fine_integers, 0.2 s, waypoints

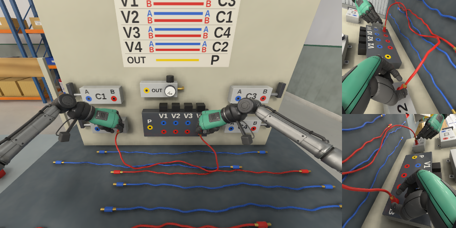R 651 -141 145, 57 0 -82, 1 100 0, 9, tips 15 29 124, 16 64 125, 6 43 73, -10 41 62, -22 39 56. L 656 238 148, 56 1 -83, -1 100 0, 9, tips 15 -30 125, 16 -64 126, 6 -44 73, -10 -40 65, -22 -39 58. Base. Head 0 22. Camera 139 1 502, 89 0 -46, 0 -100 0
65073,-14083,14515,187,25364,8,887,1516,2948,12396,1555,6366,12471,632,4304,7333,-1007,4050,6200,-2168,3923,5640,65560,23827,14821,-152,25453,70,930,1536,-2962,12450,1551,-6392,12565,594,-4390,7346,-1018,-4017,6491,-2159,-3939,5788,0,0,0,21,3834

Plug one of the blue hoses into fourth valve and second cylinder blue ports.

64312,-18196,15089,1466,25145,-548,1212,1522,2782,12407,1516,6511,12490,625,4322,7385,-1007,4050,6395,-2135,3919,5752,64605,25247,16536,43,25409,129,1256,1504,-2711,12475,1478,-6555,12563,575,-4385,7374,-1035,-4023,6548,-2134,-3951,5840,73,3,1,167,3868
